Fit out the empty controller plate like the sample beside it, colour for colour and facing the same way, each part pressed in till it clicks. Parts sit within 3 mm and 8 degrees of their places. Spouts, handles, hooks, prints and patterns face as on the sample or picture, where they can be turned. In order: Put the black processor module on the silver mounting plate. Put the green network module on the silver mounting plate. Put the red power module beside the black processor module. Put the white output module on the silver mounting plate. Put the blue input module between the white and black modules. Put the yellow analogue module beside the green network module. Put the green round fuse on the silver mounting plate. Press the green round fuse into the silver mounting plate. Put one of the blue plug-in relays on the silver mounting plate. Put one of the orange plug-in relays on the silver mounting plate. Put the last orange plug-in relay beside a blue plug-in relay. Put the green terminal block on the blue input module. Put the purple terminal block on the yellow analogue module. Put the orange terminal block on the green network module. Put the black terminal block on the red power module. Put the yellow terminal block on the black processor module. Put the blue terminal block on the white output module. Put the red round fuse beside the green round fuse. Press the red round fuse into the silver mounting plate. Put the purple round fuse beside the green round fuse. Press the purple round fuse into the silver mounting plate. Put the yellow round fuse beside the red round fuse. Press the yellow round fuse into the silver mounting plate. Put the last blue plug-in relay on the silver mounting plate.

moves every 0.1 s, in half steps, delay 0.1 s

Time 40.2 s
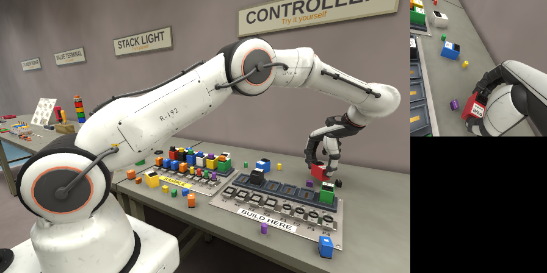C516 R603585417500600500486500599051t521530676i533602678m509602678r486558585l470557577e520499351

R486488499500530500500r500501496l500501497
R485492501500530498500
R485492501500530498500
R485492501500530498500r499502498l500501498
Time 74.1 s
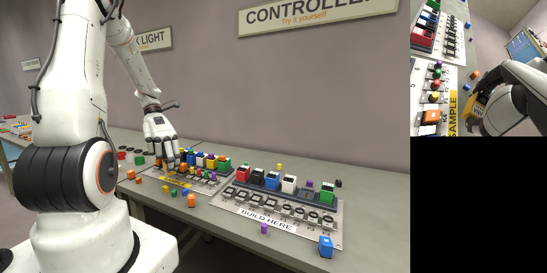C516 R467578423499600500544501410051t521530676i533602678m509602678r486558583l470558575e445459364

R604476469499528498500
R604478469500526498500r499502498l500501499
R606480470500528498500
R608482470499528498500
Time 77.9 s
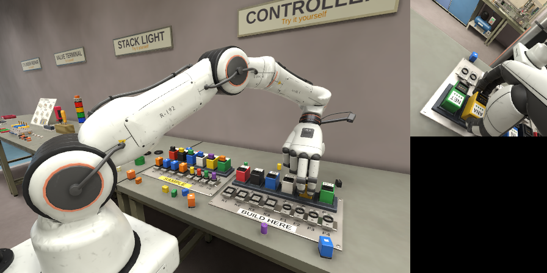C516 R580588392500600499444499417051t521529676i533601678m509601677r486560580l469560573e511500369

R495540497
R494536499
hold
hold
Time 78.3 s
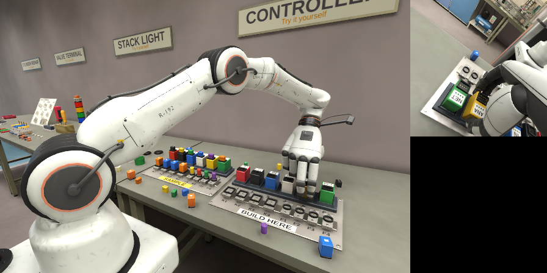C516 R580590392500600499444499417051t521528676i533601677m509601677r486560580l469560573e511500369

R494520499t501516498i499492499m500493499
R494510499t500501500i500499500m500499500
R496504499t500499500i500501500m500501500
R496500499t500499500i500502500m500502500
R497496497t500499500i500502500m500502500
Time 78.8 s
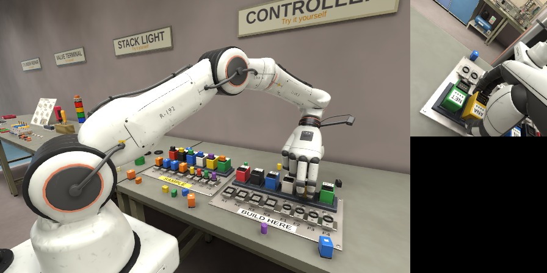C516 R580590392499600499444499417055t521526676i533602678m509602677r486560580l469560573e511500369

R497490497t500499500i500503500m500503500
R499468498t500493500i500509500m500509500r500500504l501497503
R498444500t500490500i500511501m500511501r500498505l500498504
R498438500t500493500i500508500r500496506l501497508
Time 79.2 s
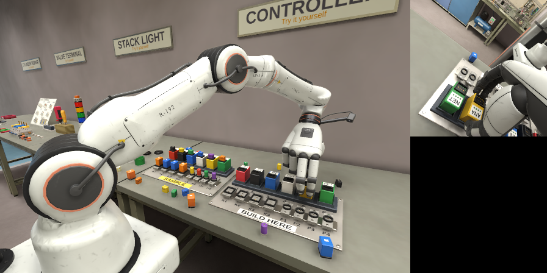C516 R580583392499600499444499417072t521519676i533611678m509611677r486559583l469557575e510498368

R498452500t500498500i500504500r500498507l501499505
R498474500t500501500r500499506
Rr500501505l501500502
Rt500501500r500500503l500500502
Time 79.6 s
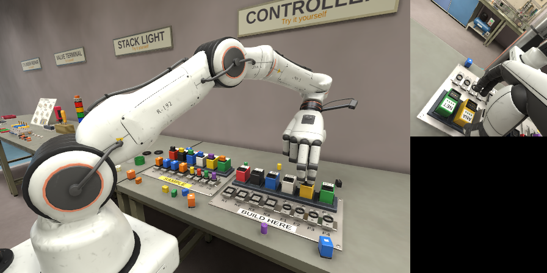C516 R580577392499600499444499417077t521517676i533615678m509615678r486557590l469556581e510496367

Rr500500503l500500502
R498498500l500500502
hold
Rt500499501i500502501
Rt500492502i497510502m498487496
Rt500481501i493517501m498462473
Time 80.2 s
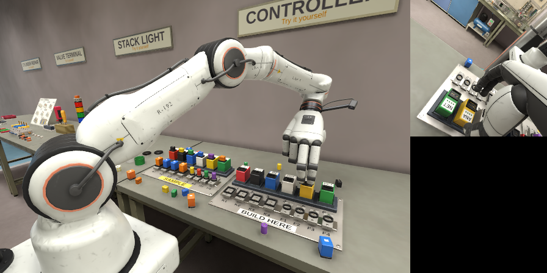C516 R580577392499600499444498417077t521517677i534616678m509615678r486557594l469556584e510496368

Rt501478500i492525499m499454447
Rt501479498i492522497m501466444l501499501
Rt500486497i497512497m501487465
Ri497504498m501496486
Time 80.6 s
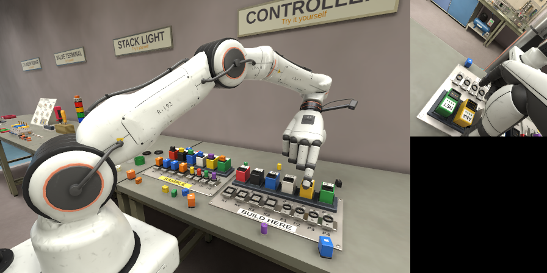C516 R580577392499600499444498417092t522491677i524644678m508565625r486557594l469556584e510496368

Rm500499492
Rm500501494
Rm500501496
R496496499t500508502i499500500
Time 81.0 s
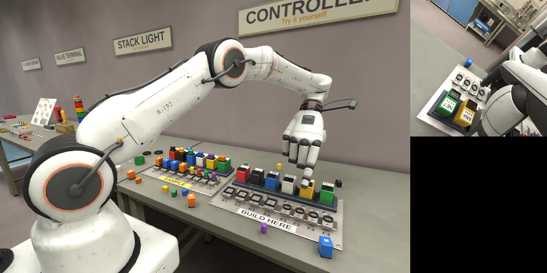C516 R580577392499600499444498417096t521484675i522643678m508562606r486557594l470555585e510496368

R488492514500494500500t500513502i500495500
R479486534500486500500t500516501i500491500
R463488561500476500500t500511500i500490500
R449496582500468498500t500510500i500490500
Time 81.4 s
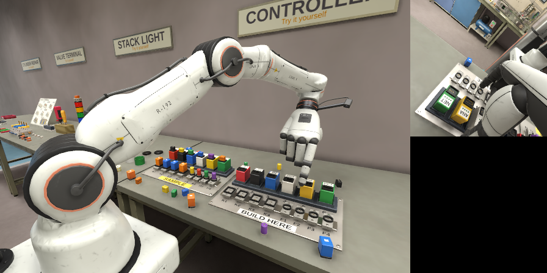C516 R578576396499600499449498414080t522498677i521636679m508562606r486557594l470555585e508495369

R442500595500462498500t500511500i500490500
R442502597500462500500t500511500i500490500
R444500598502462500500t500510500i500490500
R444500596502462499500t500509500i500490500
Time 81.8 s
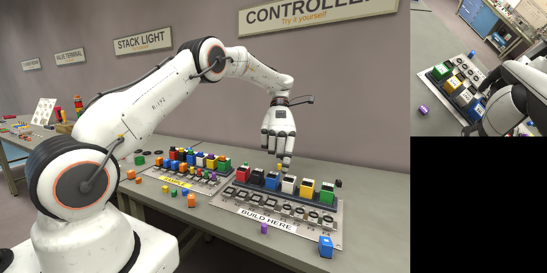C516 R566576415499600498473498404059t522512677i521623678m508562606r486557594l470555585e499493378

R444500598502462499500t500509500i500490500
R445504594502464500500t500509500i500489500
R447510592502464500500t500509500i500487500
R448518588502464499500t500509500i500494500
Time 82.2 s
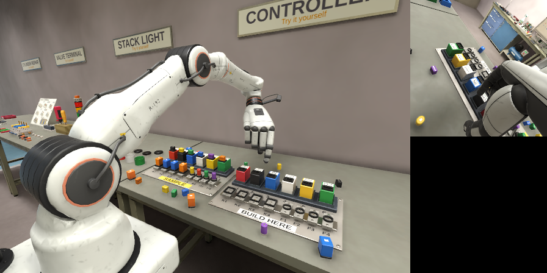C516 R554577437500600499502499400041t522523677i521609679m508562606r486557594l470555585e490496388

R455538576504470499500t500499499i500498499
R468552556504478501500t500506499i500490498m500500499r500500499l500500499
R481546537504486501500t500501500i500497500m501500500r500501500l501500500
R489530522502492500500t500504500m500500501
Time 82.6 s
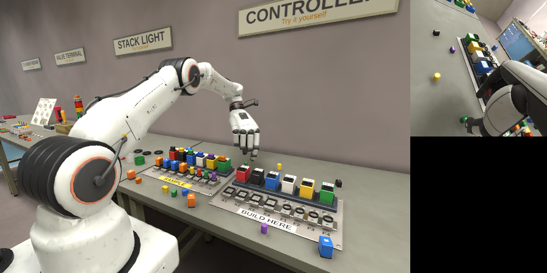C516 R545584454500600499524499403031t521529676i522600678m509562605r486557594l470555585e483502396

R496512509502496500500t500505499i500496499m500501500r500500499
R500502502t501515497i501484496m500500496r500500496l500501497
Rt500499500i500499500m499500500r500499500l499500500
Rt499496502i499507502m500500502r500500501l500500501
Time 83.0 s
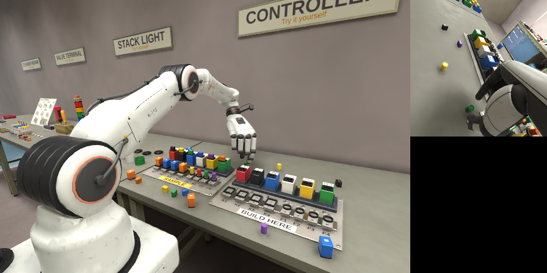C516 R543589457500600499528500404013t522541675i523589676m509562603r486557592l470556583e482505398

Rt499493502
hold
R501498496
R503500495
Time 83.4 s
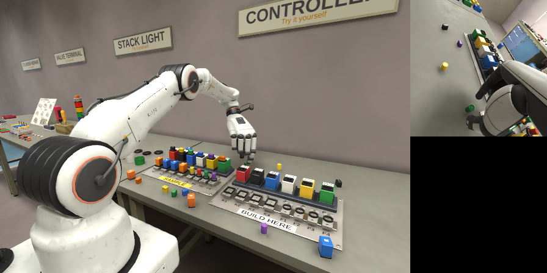C516 R543589457500600500528500404025t521534677i522598678m509562606r486557594l470555584e482505398

hold
hold
hold
R499506498t500506500i500494500
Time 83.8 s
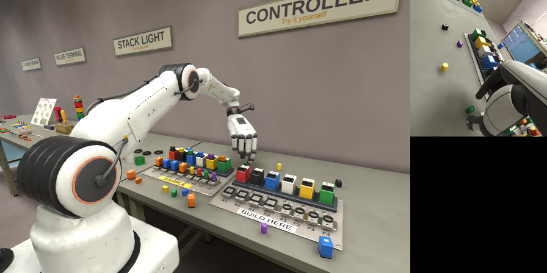C516 R544589457500600500528500404025t521534677i522598678m509562606r486557594l470555584e482505397

R498514500
R500520500t500506500i500494500
R500520500t500505500i500494500
R500518498t500505500i500494500
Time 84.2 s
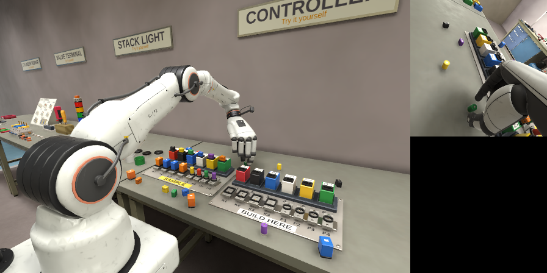C516 R544592457500600500528500404016t521540677i522592679m509562606r486557594l470555584e483506398

R499512498t500504500i500493500
R499506498t500505500i501493500
R500502498t500505500i501493500
Rt500505500i501493500
